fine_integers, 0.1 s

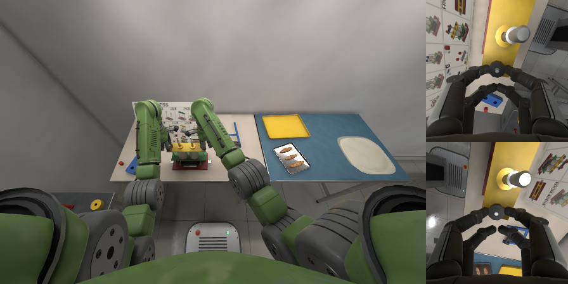R 523 38 1036, 0 0 -100, 95 30 0, 24, tips 19 -20 146, 18 20 146, -18 9 143, -18 -9 143. L 514 247 1036, 0 -1 -100, -98 -21 0, 22, tips 19 19 146, 18 -19 146, -18 -5 143, -18 5 143. Base. Camera 106 2 1675, 56 0 -83, -1 -100 0
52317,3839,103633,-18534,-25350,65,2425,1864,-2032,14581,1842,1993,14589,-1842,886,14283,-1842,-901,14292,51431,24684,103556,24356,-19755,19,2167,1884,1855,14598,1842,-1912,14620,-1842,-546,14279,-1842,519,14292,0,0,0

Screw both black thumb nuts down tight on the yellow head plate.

52039,3655,103610,-20351,-23912,82,837,1864,-1134,14332,1942,641,14188,-1842,586,14233,-1842,-701,14241,51700,24690,103557,22765,-21546,12,685,1832,96,13896,1842,770,13487,-1842,1032,13467,-1842,-1059,13477,-9,2,-1
